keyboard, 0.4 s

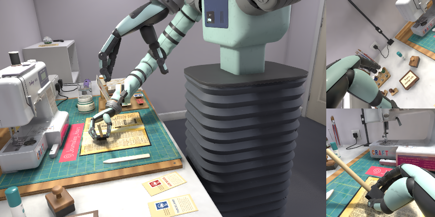R -234 382 777, 17 64 -75, -98 0 -22, 21, tips 12 20 104, 18 53 105, 3 54 105. L -51 87 425, 0 100 0, 98 0 22, 81, tips 13 10 103, 18 -89 104, 3 -89 105. Base. Camera 416, -2 35 94, 100 4 0

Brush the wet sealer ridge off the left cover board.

R> a20 r8 w29 x15 thumb 2 0 0
